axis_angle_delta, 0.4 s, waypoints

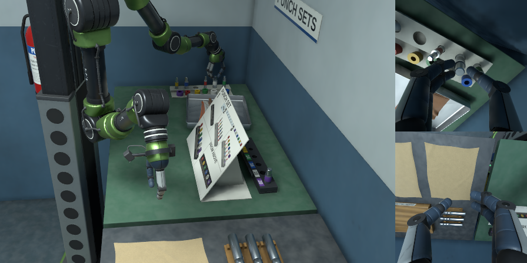R 306 -477 1098, 0 0 -100, -37 93 0, 34, tips 0 -26 146, 12 25 147, -12 25 147. L 424 752 904, 0 0 -100, 80 60 0, 21, tips 0 19 145, 12 -20 146, -12 -18 147. Base. Camera 453 -1310 1798, -5 85 -52, 100 8 4

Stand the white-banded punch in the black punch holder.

right position: 0.0 0.0 0.0; rotation: 1.00 0.01 0.00 0.1; gripper: 3.4; thumb: 0.0 0.0 0.0; index: 0.0 0.0 0.0; middle: 0.0 0.0 0.0
left position: 0.0 -0.1 0.0; rotation: 0.55 0.09 -0.83 0.3; gripper: 0.7; thumb: 0.0 -0.8 0.0; index: 0.0 0.6 0.0; middle: 0.0 0.8 0.0
base: 0.0 0.0 0.0
